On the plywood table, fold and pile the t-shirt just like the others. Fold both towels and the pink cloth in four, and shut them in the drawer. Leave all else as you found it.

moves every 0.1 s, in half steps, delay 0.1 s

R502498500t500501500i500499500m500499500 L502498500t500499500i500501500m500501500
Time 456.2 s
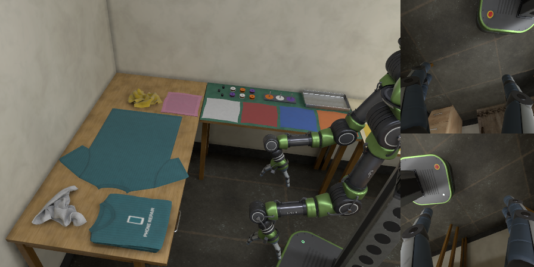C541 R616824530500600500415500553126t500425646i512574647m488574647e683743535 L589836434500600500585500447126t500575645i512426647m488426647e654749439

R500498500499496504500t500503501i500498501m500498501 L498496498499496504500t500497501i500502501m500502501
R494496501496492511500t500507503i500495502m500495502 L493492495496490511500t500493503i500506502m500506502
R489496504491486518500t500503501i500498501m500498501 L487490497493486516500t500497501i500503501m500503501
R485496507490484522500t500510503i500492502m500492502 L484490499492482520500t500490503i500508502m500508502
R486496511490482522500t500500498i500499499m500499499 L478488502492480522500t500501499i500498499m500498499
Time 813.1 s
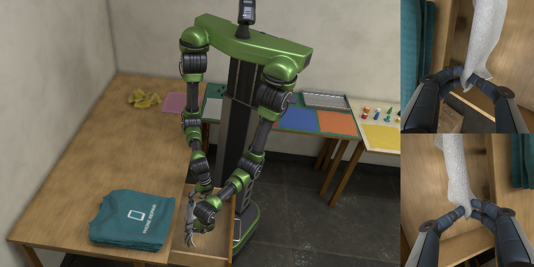C541 R509839496464592485407467518007t500489643i512514646m488512645e501784593 L505840457449583524585552501003t500508641i512487646m488488645e573781510

hold
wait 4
R496504503498500502500 L494502499
R493508504497502505500 L490508500
R488514502498502509500 L486512501500500502500
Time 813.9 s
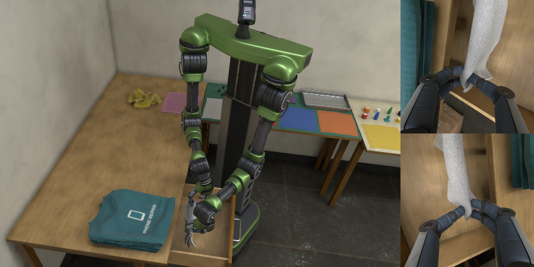C541 R509839496463592485408466518007t500489643i512514646m488512645e501784593 L505840457449583524585552501003t500508641i512487646m488488645e573781510

R488516502496502509500 L486514501
R492516502496502509500 L490516500
R496516503496502509500 L494518501498500502500
R500518502 L502520502
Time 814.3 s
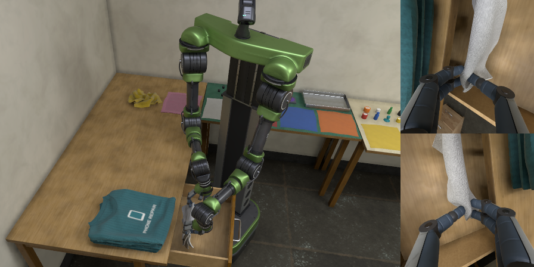C541 R507842495459589483410462520007t500489643i512514646m488513645e501784594 L503843457449582525585553501003t500508641i512487646m488488645e572781509

R507520503i500483493 L508520500
R513522502 L514522499500500498500
R516522501 L518522498
R520524500 L518522498
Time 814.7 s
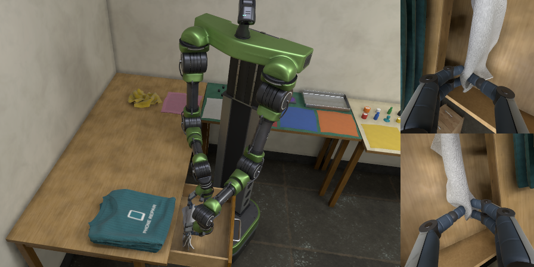C541 R509846495457589483411460521006t500489643i512514646m488513645e501784593 L504846457449582525585553501003t500508641i512487646m488488645e573781510

R520522500 L520522498500500498500
R523522502500498498500 L522520498499500496500
R522520500497498496500 L524520497
R525520501497498495500 L524518497497500495500
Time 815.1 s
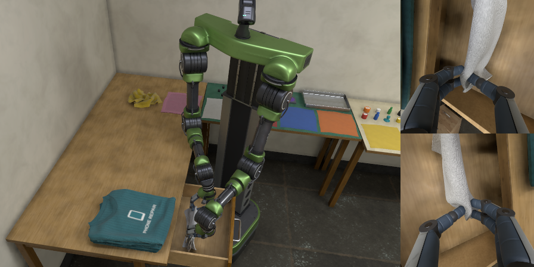C541 R512849495458589483410461520006t500489643i512514646m488513645e502784592 L508850457450583525586551501003t500508641i512487646m488488645e574781510

R526518499497498495500 L526518497497500495500
R529518500497498495500 L526518497499502494500
R528518498m500485494 L528518496499502494500
R528518498497500495500 L528518496499502494500
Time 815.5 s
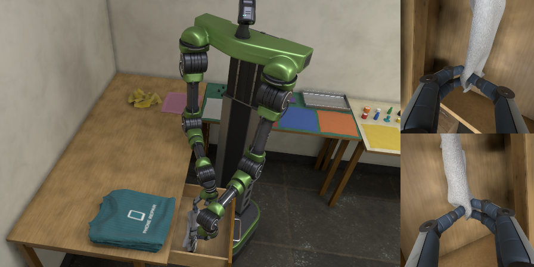C541 R516853494460590481409464520006t500489643i512514646m488513645e502784591 L512853456453585525587549500003t500508641i512487646m488488645e574782510

R528518498499500494500 L528518496499500494500
R529518500498498492500 L528518496499500494500
R526518499496498493500 L526516497498502492500
R520512500 L520512498
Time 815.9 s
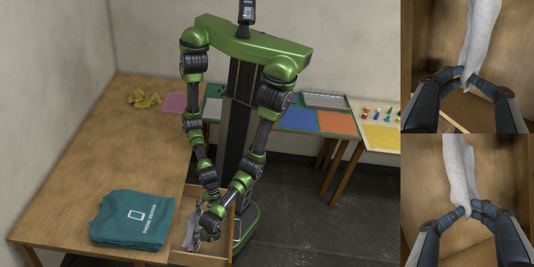C541 R520856494463591480408467520006t500489643i512513646m488512645e502784590 L516856456456586524589546499003t500508641i512487646m488488645e575782510

hold
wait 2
R501500504
hold
R505504503 L504502499500500498500
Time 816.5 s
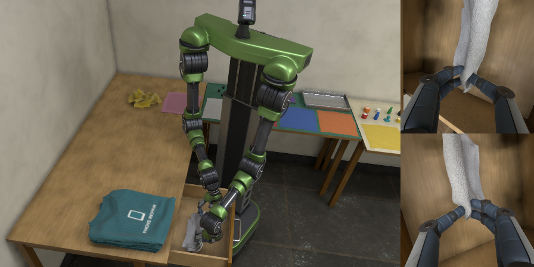C541 R522857493464591479407468520006t500489643i512513646m488512645e502784590 L518857455457587524590544498003t500508641i512487645m488488645e575782510

R513508502499498496500 L512506498499500494500
R520514500499498494500 L520512498498500492500
R526516499498498492500 L524516497498502490500
R526518499496498493500 L526518497498502490500
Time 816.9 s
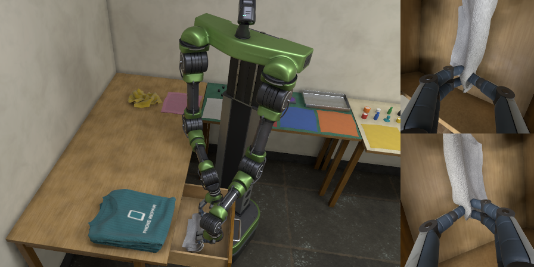C541 R524859493467592479406471519006t500489643i512513646m488512645e503784589 L520859455460589524591541498003t500508641i512487645m488489645e575782510

R527518501496498493500 L524518497498502490500t500485493
R525518501496498493500 L524516497498502490500
R524518499496498493500 L522516498498502490500
R524518499496498493500m500485494 L522518498498502488500
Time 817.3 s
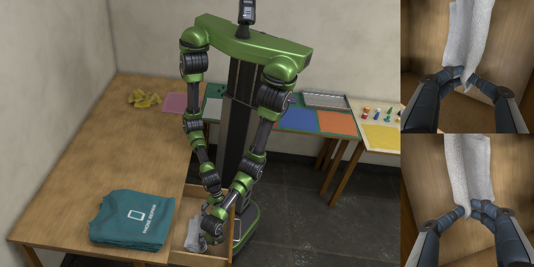C541 R528862493471593477405475519006t500489643i512513646m488512645e503784588 L524862454466591524593536496003t500508641i512487645m488489645e575781510

R522518500496496491500 L520518496498502488500
R520518500498496488500 L518518496498502488500
R518518500498496488500 L516518497498502488500
R516518499498496488500 L516518499498502490500
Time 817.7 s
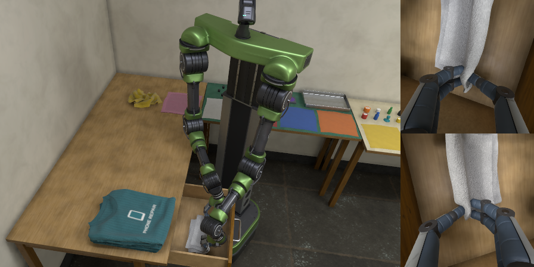C541 R532865492475594476404479518006t500489643i512513646m488512645e503784588 L527865454471593524595531495003t500508642i512487645m488489645e574781509

R515520501496498489500 L514518499498502490500
R515518501496498491500 L514518499498502490500
R513518502496498491500 L512518500498502490500
R513516502496496491500 L512516500498502490500
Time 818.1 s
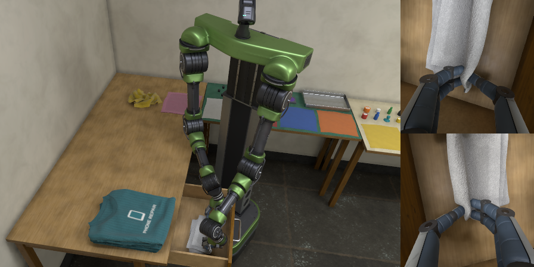C541 R534868492481595474402485516006t500489643i512513646m488512645e504784587 L530869453477594523597525494003t500508642i512487645m488489645e573781507

R511516502498496490500 L510514498498502490500
R509514502 L508512498498502492500
hold
R502504502
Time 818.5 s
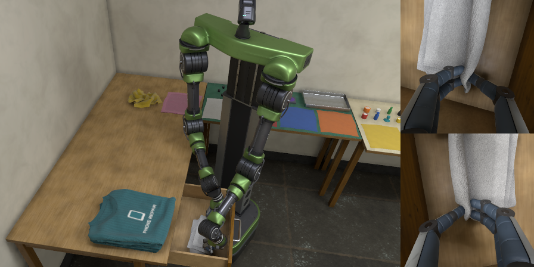C541 R536871491486595473402489515006t500489643i512513646m488511645e504784586 L531871453481596523598521493003t500508642i512487645m488489645e572780506

R502500502498500498500
Li500516493
hold
hold
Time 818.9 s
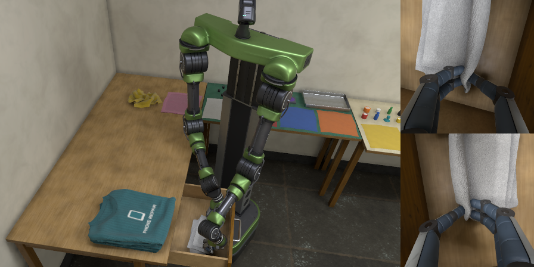C541 R536871491486595472402490515006t500489643i512513646m488511645e504784586 L531871453482596523598521492003t500508642i512488645m488489645e572780506

R496500503 L498500500
R492502502498500502500 L494500499498500500500
R488502500 L489502498496500503500
R485502499497502505500 L485502499
R483502497495502505500 L483502497495500503500
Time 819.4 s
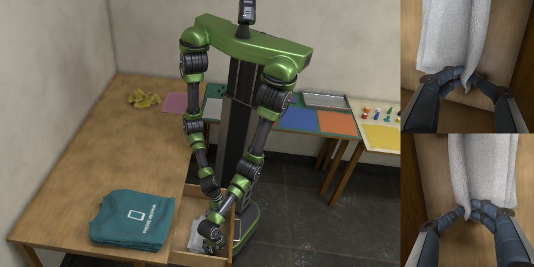C541 R535871491485595472402489515006t500489643i512513646m488511645e504784586 L530871453481596522597521492003t500508642i512487645m488489645e571780505

R483504497495502505500 L481502498
R481504498495502505500 L479504496495500503500
R481504498495502505500 L479504496495500503500
R481504498495502505500 L479504498495498503500
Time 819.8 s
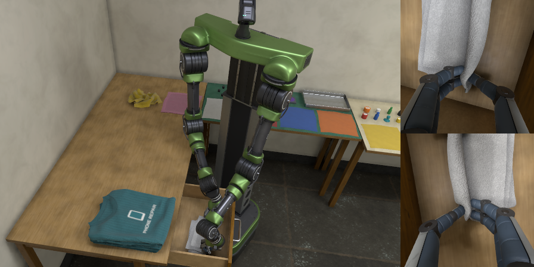C541 R532871490482594470402487516006t500489643i512513646m488511645e503784587 L527872452480596520597522492003t500508642i512487645m488489645e570780505

R481504498495502505500 L481502498495498503500
R484504499 L485502497
R485502499496500503500 L487502498496500503500m500514494
Rt500513494i500488495m500491496 L490500500t500491496i500511496m500509497
